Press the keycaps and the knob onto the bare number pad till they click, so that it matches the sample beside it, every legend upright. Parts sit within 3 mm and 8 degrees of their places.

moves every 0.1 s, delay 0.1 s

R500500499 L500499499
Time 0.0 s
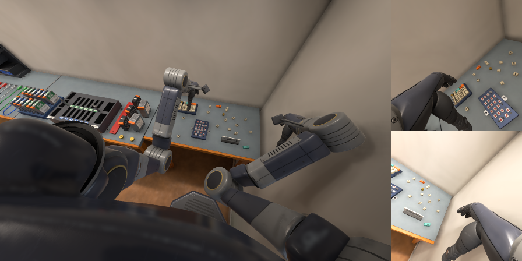C559 R582616314500600500534500594096t515488623i521606624m504606625r487607622l472604602e522611265 L496629372500600500466500406096t515512623i521394624m504394625r487393622l472396602e464625291

Lm500502500
Li498500500m500519499r500511501l500502501
Li496500500m500544485r500542494l502524507
R500499498 Li495500500m501556462r502564467l506554496
Li496500500m502543456r503553448l507562468
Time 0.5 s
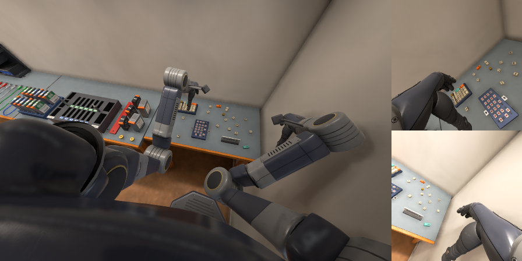C559 R582616314500600500534500594096t515488623i521606624m504606625r487607622l472604602e522611265 L496629372500600500466500406081t515512623i518394624m504437611r488434615l474420609e464625291

Lm502520467r502526452l504540454
Lm501505486l502514464
Lm501502493r500500492
Lm500500495l501500497
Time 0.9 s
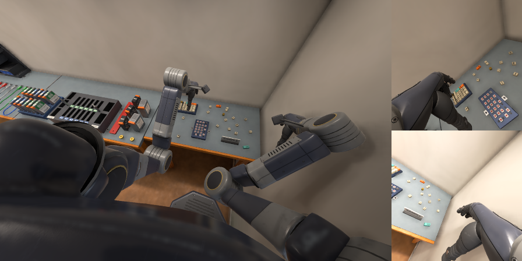C559 R582615314500600500534500594096t515488623i521606624m504606625r487607622l472604602e522611265 L496629372500600500466500406072t515512623i515395624m506456579r490460568l478462565e464625291

R499500501500499500500 Lr500499499l501500498
R494503507498495499500e503502499 Ll501500498
R486507515495489497500e508506497
R478513522491483496500e512510496 Ll500500498
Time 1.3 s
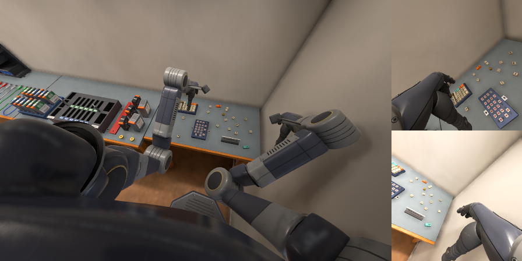C559 R580617317501600497528502596096t515488623i521606624m504606625r487607622l472604602e522612265 L496629372500600500466500406072t515512623i515395624m506456574r490460567l479462562e464625291

R470521524488479495500e515512495
R466528520485477495500e517513493
R466532513484477495500e517512492 Ll500499499
R470532505485480495500e515510492
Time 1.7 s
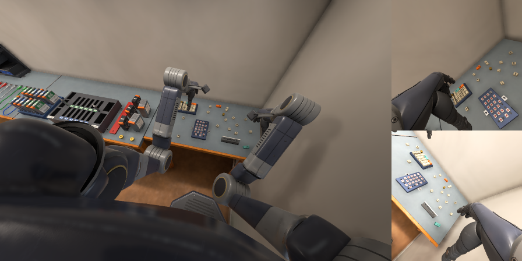C559 R566628326514596477494524597096t515488623i521606624m504606625r487607622l472604602e530618261 L496629372500600500466500406072t515512623i515395624m506456574r490460566l479461560e464625291

R478527499487485496500e511508494
R487517498492491497500e507504497
R495507498
hold
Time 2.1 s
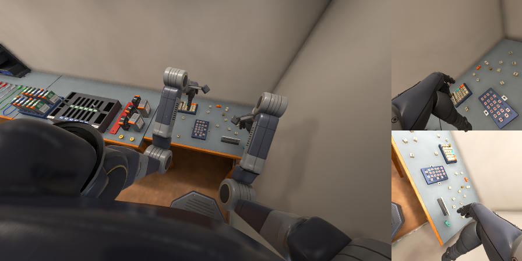C559 R560636325524591467481538591096t515488623i521606624m504606625r487607622l472604602e533620259 L496629372500600500466500406072t515512623i515395624m506456574r490459566l478461560e464625291

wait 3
R500499499500500500500
hold
R500499498
hold
hold
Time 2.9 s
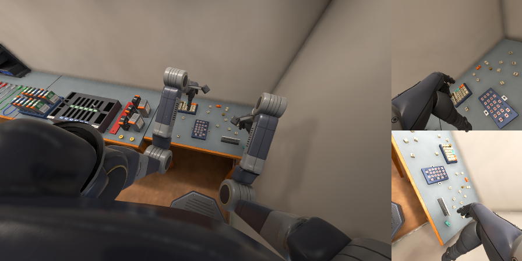C559 R560636325523592467481537591096t515488623i521606624m504606625r487607622l472604602e533620259 L496629372500600500466500406072t515512623i515395624m506456574r490459566l478461560e464625291

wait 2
R497502500499499500500
R490506501498497501500e503501501
R482511501496495502500e505502499
R476518499493494502500e507503498
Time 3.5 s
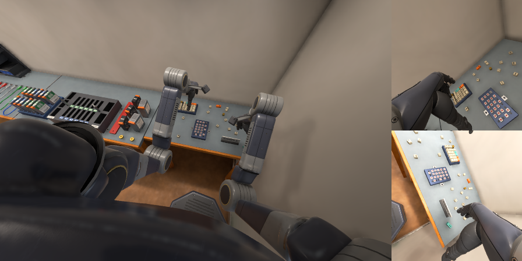C559 R555639326523591465477540589096t515488623i521606624m504606625r487607622l472604602e534621259 L496629372500600500466500406072t515512623i515395624m506456574r490459566l478461560e464625291

R469525497491492502500e508503498
R464531492488491502500e510504497
R461537485485491502500e511505496
R462543475482492502500e512505495
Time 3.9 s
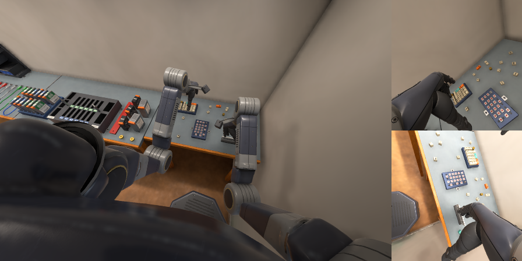C559 R542650323526585454467552578096t515488623i521606624m504606625r487607622l472604602e537622258 L496629372500600500466500406072t515512623i515395624m506456574r490459566l478461560e464625291

R465549464479493500500e513506494
R469551454477494498500e513506494
R476552444475495496500e513505494
R485550437473497494500e513504494
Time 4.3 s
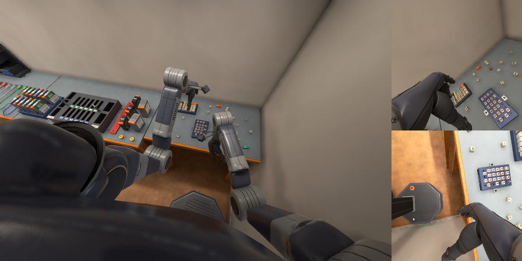C559 R528670306534565432461575553096t515488623i521606624m504606625r487607622l472604602e542625255 L496629372500600500466500406072t515512623i515395624m506456574r490459566l478461560e464625291

R495547430473499491500e513505493
R503541428474501489500e512505492
R511534428475502487500e511504493
R517526431477503485500e510503493
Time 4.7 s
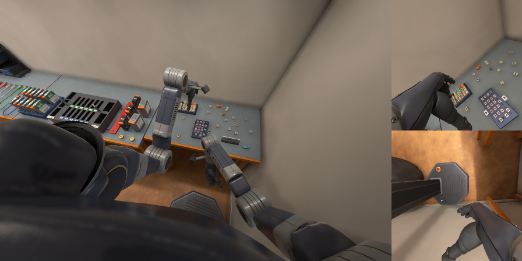C559 R528690271542522412477596513096t515488623i521606624m504606625r487607622l472604602e549627251 L497629372500600500466500406072t515512623i515395624m506456574r490459566l478461560e464625291

R520520436480503484500e509503494
R521514444482503485500e508502495
R521509452485503486500e507502496
R519506461489503487500e505502496
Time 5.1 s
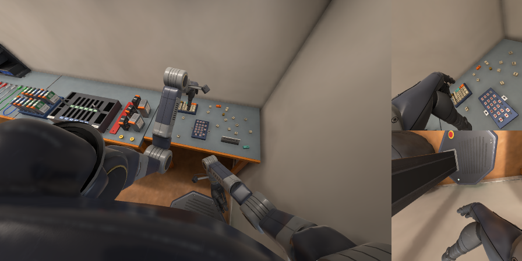C559 R537695246539486409500599485096t515488623i521606624m504606625r487607622l472604602e553628249 L497629372500600500466500406072t515512623i515395624m506456574r490459566l478461560e464625291

R516504470492502489500e504501497
R511501480494501492500
R506500489497501496500
R503500495
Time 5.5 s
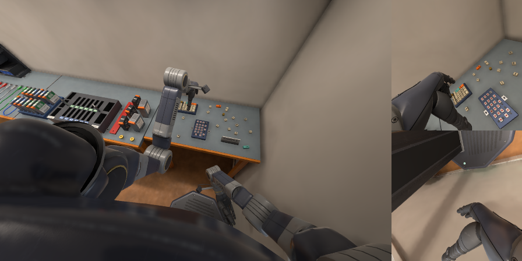C559 R542696237534473410512596476096t515488623i521606624m504606625r487607622l472604602e553629248 L497629372500600500466500406072t515512623i515395624m506456574r490459566l478461560e464625292

R501500498500500500500
hold
hold
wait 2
B500502497
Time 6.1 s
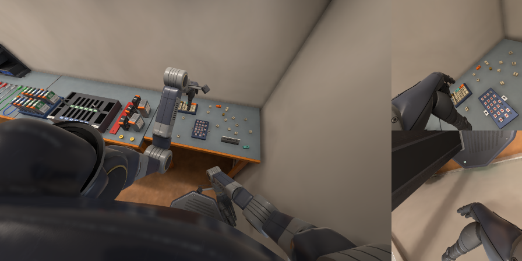C559 R542696237534473410512596476096t515488623i521606624m504606625r487607622l472604602e554629247 L497629372500600500466500406072t515512623i515395624m506456574r490459566l478461560e464625291

B501507487
B503514472
B505522458
B506528447
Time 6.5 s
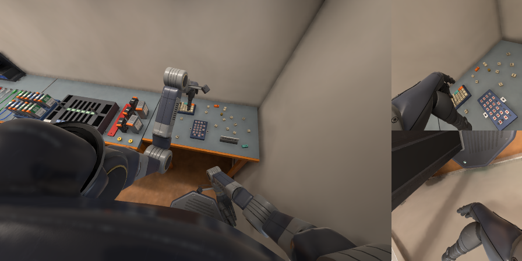C559 R542696237534473410512596476096t515488623i521606624m504606625r487607622l472604602e553629248 L496629372500600500466500406072t515512623i515395624m506456574r490459566l478461560e463625292

B507532437
B508535431
B509537428
B509537428
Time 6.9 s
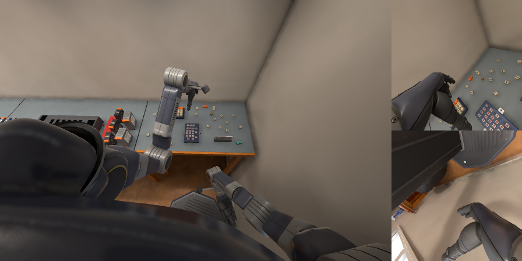C559 R543696237534473410512596476096t515488623i521606624m504606625r487607622l472604602e553629247 L497629372500600500466500406072t515512623i515395624m506456574r490459566l478461560e464625294

B509535430
B508532437
B506528446
B504522457
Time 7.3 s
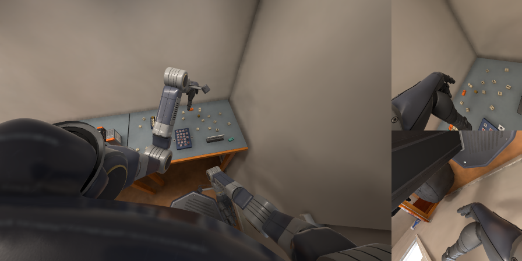C559 R543696237534473410512596476096t515488623i521606624m504606625r487607622l472604602e554629247 L497629372500600500466500406072t515512623i515395624m506456574r490459566l478461560e465625291

B503515470
B502508485
hold
hold
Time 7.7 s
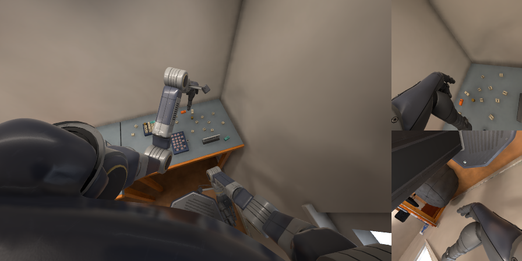C559 R543696237534473410512596476096t515488623i521606624m504606625r487607622l472604602e554629246 L497629372500600500466500406072t515512623i515395624m506456574r490459566l478461560e465625291

hold
hold
hold
hold
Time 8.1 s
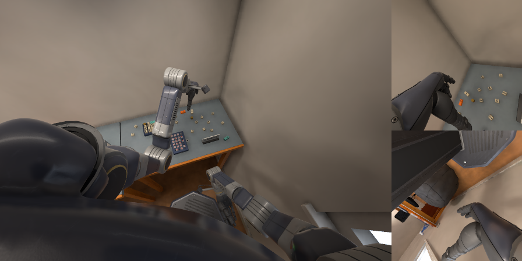C559 R542696237534473410512596476096t515488623i521606624m504606625r487607622l472604602e554629247 L496629372500600500466500406072t515512623i515395624m506456574r490459566l478461560e464625292

R500504499e500504501 L500504499e500504501
R500511499e500511501 L501510499e500511501
R500518499e500518500 L501517498e500518501
R500523499e498520503 L500522499e500521499
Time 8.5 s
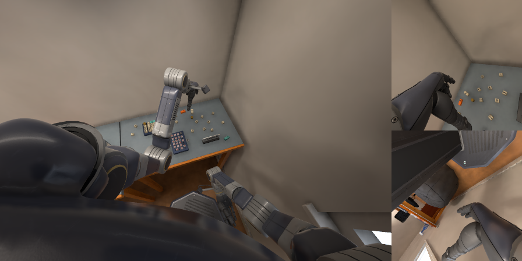C559 R542696237534473410512596476096t515488623i521606624m504606625r487607622l472604602e554630247 L497629372500600500466500406072t515512623i515395624m506456574r490459566l478461560e464626292

R500526499e495519507 L500525499e500522498
R500525500e495518506 L500524499e500522498
R500522500e498520502 L500521499e500521500
R500520499e501521499 L500519499e500520501
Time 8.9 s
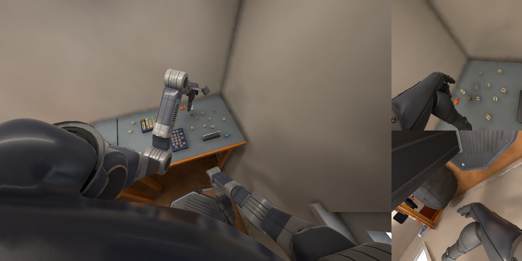C559 R542698237534473410512596475096t515488623i521606624m504606625r487607622l472604602e552629249 L497631372500600500466500406072t515512623i515395624m506456574r490459566l478461560e464626290

R500519499e502521499 L500519499e500520501
R500520499e500520501 L500520499e500520500
R500520499e500520500 L500519499e500520501
R500520499e500521500 L500519498e500520501
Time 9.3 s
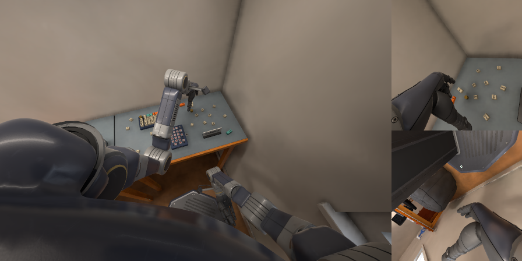C559 R542697237534473410512596476096t515488623i521606624m504606625r487607622l472604602e552629249 L497631372500600500466500406072t515512623i515395624m506456574r490459566l478461560e464626291

R501520499e501521500 L500519499e501520501
R501518499e502521498 L500518499e501520501
R500514499e505522493 L500513499e501518504
R499507499e504515495 L500506499e501511504
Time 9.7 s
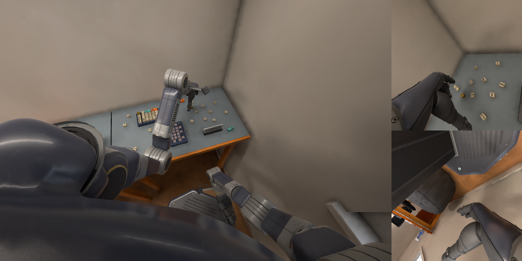C559 R543697237534473410512596476096t515488623i521606624m504606625r487607622l472604602e553628248 L497630372500600500466500406072t515512623i515395624m506456574r490459566l478461560e464625291

hold
hold
hold
hold
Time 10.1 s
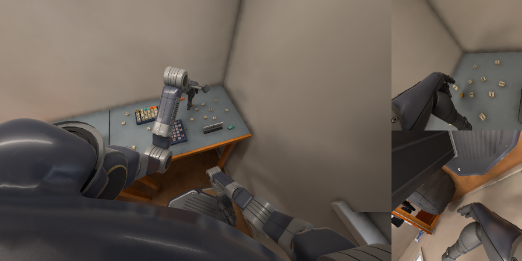C559 R542696237534473410512596476096t515488623i521606624m504606625r487607622l472604602e554629247 L497629372500600500466500406072t515512623i515395624m506456574r490459566l478461560e464625292

hold
L501499499
L502497500501500500500
L504493502502500499500e495498505
L505490503503501498500e490497509
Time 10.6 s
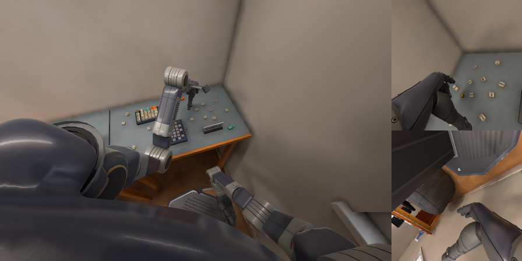C559 R542696237534473410512596476096t515488623i521606624m504606625r487607622l472604602e554629247 L497628373501600501466501406072t515512623i515395624m506456574r490459566l478461560e463624293

L506487505503501498500e488496511
L508486505503501498500e486494513
L508487504503501498500e482493514
L506490503503501498500e478493513
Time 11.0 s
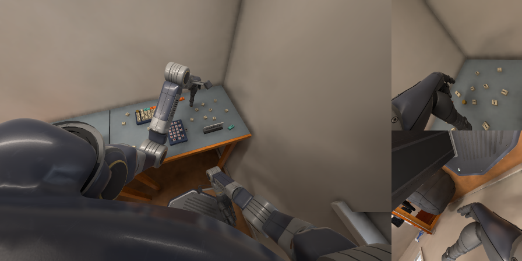C559 R542696237534473410512596476096t515488623i521606624m504606625r487607622l472604602e554629247 L500623375503600505465506407072t515512623i515395624m506456574r490459566l478461560e459623296

L504493501e475492513
Le474491512
L499502498e473490510
L496507496499500501500e472490508
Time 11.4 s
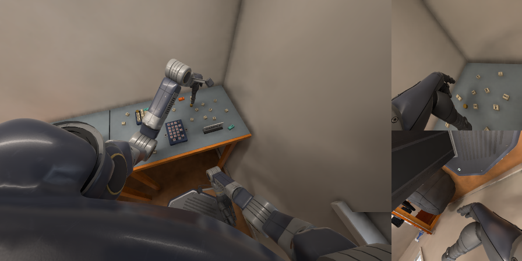C559 R542696237534473410512596476096t515488623i521606624m504606625r487607622l472604602e554629247 L502621376504600507464508407072t515512623i515395624m506456574r490459566l478461560e449619302

L494511495497500502500e474490506
L492512494496499502500e477491505
L492513493496499502500e479492503
R501500499 L493511494497499502500e483493501
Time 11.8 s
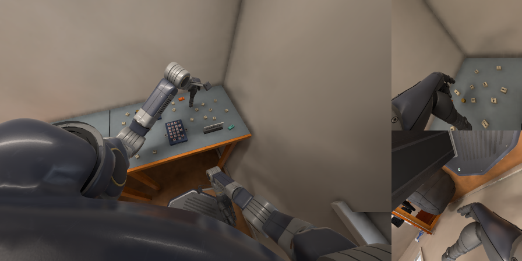C559 R542696237534473410512596476096t515488623i521606624m504606625r487607622l472604602e554629247 L499626374502600503465503406072t515512623i515395624m506456574r490459566l478461560e438615305

L494508495498499501500e488495500
L496505496e493497500
hold
hold
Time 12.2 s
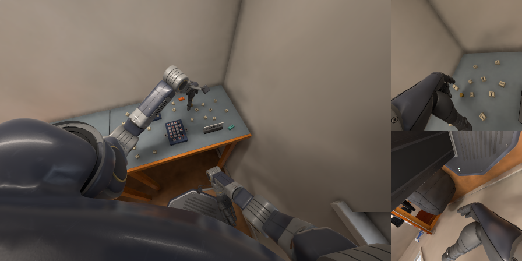C559 R543696237534473410512596476096t515488623i521606624m504606625r487607622l472604602e554629247 L496629372500600500466500406072t515512623i515395624m506456574r490459566l478461560e432613304

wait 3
L500499498
hold
L501499498
hold
hold
L500498499500496500500t500496501i500509501
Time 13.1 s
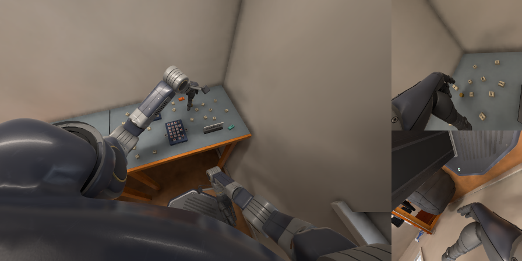C559 R543696237534473410512596476096t515488623i521606624m504606625r487607622l472604602e554629247 L497629372500600500466500406072t515512623i515395624m506456574r490459566l478461560e432613304

L500497499500492500500t500488501i500517499
L502498498501486500500t500489501i500516497
L503500497502481500500t500488499i500514488
L504502497502479500500t500490494i501512484
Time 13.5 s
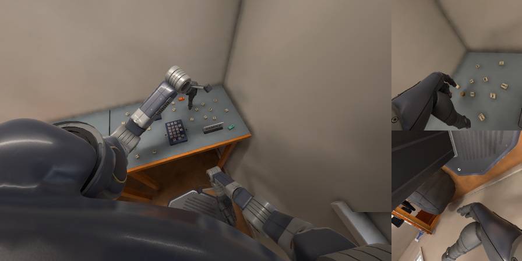C559 R543696237534473410512596476096t515488623i521606624m504606625r487607622l472604602e554629247 L497629372500600501481501402052t515501624i516412622m506456574r490459566l478461560e435614305

L504504497501479500500t500488487i501511487
L505507497501480500500t501488484i501510494
L507509496502481501500t501489487i500503498
L509512496502482501500t500494496i500502499e516499505
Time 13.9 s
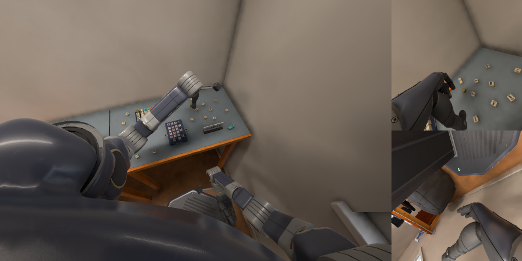C559 R542696237534473410512596476096t515488623i521606624m504606625r487607622l472604602e554629247 L499631371500600503512503401030t516486611i517426608m506456574r490459566l478461560e442615306

L510515495501483500500t499493499i501508497m500500499r500500498l501500498e516499505
L511517495501484500500t500497499i500502500m500500501r500500499l501500500
L513519495501485501500t501493497i501505499m500500499l500500499
L513520495501487501500t502483493i502513495m500500497r500500498l500500498
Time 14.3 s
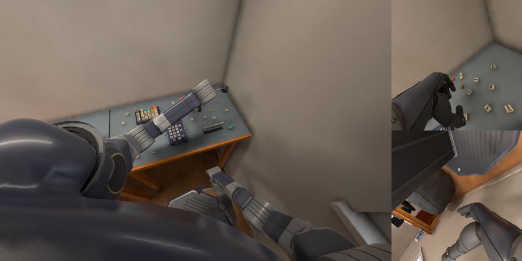C559 R542696237534473410512596476096t515488623i521606624m504606625r487607622l472604602e554629247 L503638369498600504537505407020t516479607i517431607m506456574r490459565l479461559e450615308

L513521495501490500500t500500499i500501500m500500499r500500501l500500501
L513522494501493500500t500503501i499495502m500500501l500500501
L513522494500494500500i498490504
L511520495500496500500t500504501
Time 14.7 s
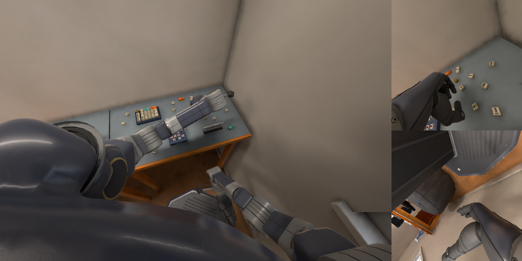C559 R542696237534473410512596476096t515488623i521606624m504606625r487607622l472604602e554629247 L509648367497600505549506413016t517475606i517432607m506457573r490460566l478461560e456616307

L510517496500498500500
L507513497
L504509498
L502504499
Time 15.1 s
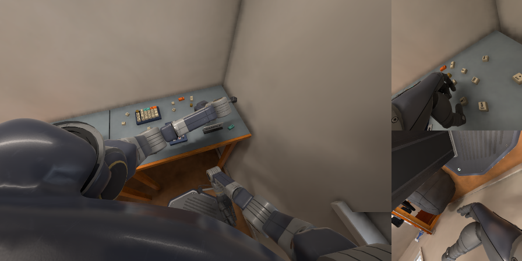C559 R542696237534473410512596476096t515488623i521606624m504606625r487607622l472604602e554629247 L512655366497600505552506415020t517478606i517429608m506456574r490460566l478461560e459617306

hold
L500499499
hold
L499500499500499500500
L498502499
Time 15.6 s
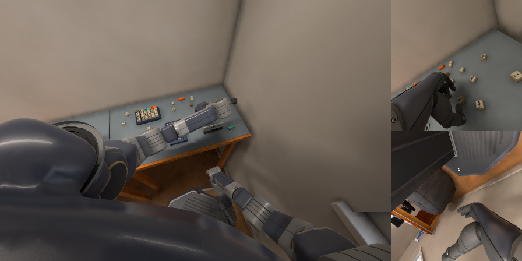C559 R542696237534473410512596476096t515488623i521606624m504606625r487607622l472604602e554629247 L513656366497600505552506415020t517478606i517429608m506456574r490460566l478461560e459617306

L498504498501499500500
L498508498
L499511499500499500500e499500500
L499511499
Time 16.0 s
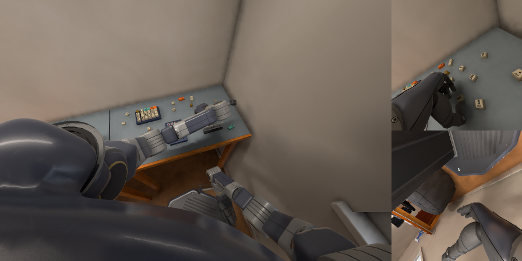C559 R542696237534473410512596476096t515488623i521606624m504606625r487607622l472604602e554629247 L512659366497600505554506416020t517478606i517429608m506456574r490460566l478461560e458617305

L500508499
L500506499
L500505499
L499505499t501500502
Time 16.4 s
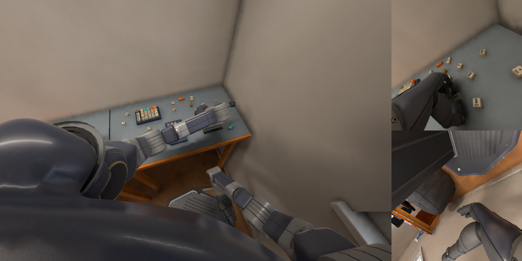C559 R542696237534473410512596476096t515488623i521606624m504606625r487607622l472604602e554629247 L512661366497600505554506416019t516477605i517429608m506456574r490460566l478461560e459618305

Lt501501502
Lt501501503
hold
L499504499t502498502i501504500
L500500498t502496501i501505500
L501496497i501505500
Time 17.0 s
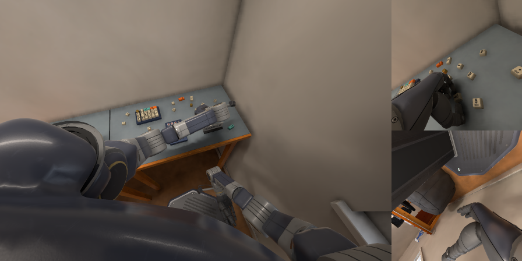C559 R542696237534473410512596476096t515488623i521606624m504606625r487607622l472604602e554629248 L513661366497600505554506416018t516477606i517431608m506456574r490460566l478461560e459617305

L501496498i500505500
Lt500498500i500505500
Lt500498500i500505500
Lt500497500i501505500
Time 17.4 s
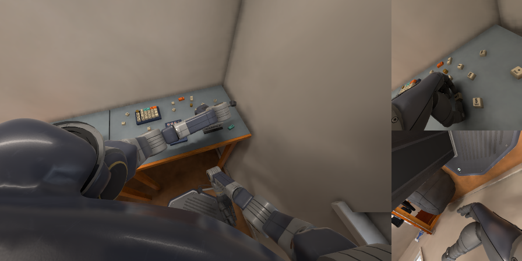C559 R542696237534473410512596476096t515488623i521606624m504606625r487607622l472604602e554629247 L513660366497600505554506416011t518472606i518437608m506456574r490460566l478461560e459617305

Lt500497500i501505500
Lt500496500i501505500
Lt500496500i500505500
Lt500500499i500502499
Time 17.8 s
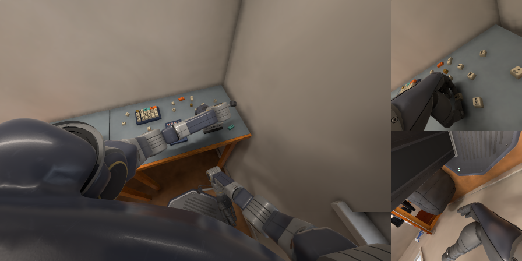C559 R542696237534473410512596476096t515488623i521606624m504606625r487607622l472604602e554629247 L513660366497600505554506416006t517470607i518441609m506456574r490460566l478461560e459617305

Lt500498498i500503497m500500497r500500497l501500498
hold
L500498499t501496499i501505498m500500497r500500497l501500497
L499496499500502500500m500500497r500500497
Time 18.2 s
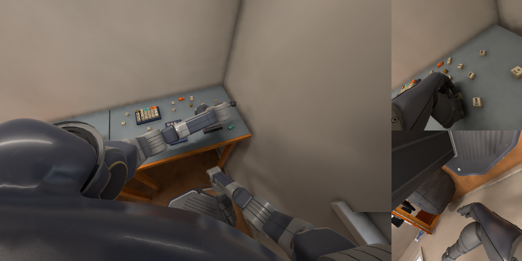C559 R542696237534473410512596476096t515488623i521606624m504606625r487607622l472604602e554629247 L513660365497600505554506416006t518469607i518441608m506456571r490460564l479461558e459617305

L498492499500511500500m500500497r500500497l500500498
L497489498500523500500m500500497l500500498
L493488497500538500500e460509482
L489489494500550500500t499497497m500500498r500499498l500499498e450510474
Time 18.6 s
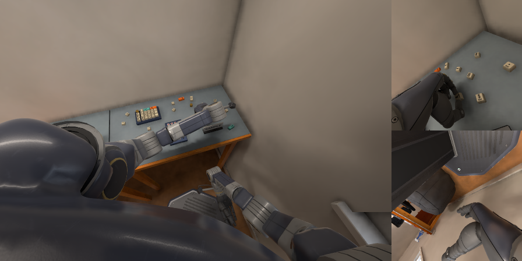C559 R542696237534473410512596476096t515488623i521606624m504606625r487607622l472604602e553629247 L511656365498600505523506403005t519469607i518441609m506456568r490460561l479461555e449620301

L485489490500554500500e450508469
L481489487500552500500e453502472
L474489484500549499500e452493477
L468490480500546499500e450484483
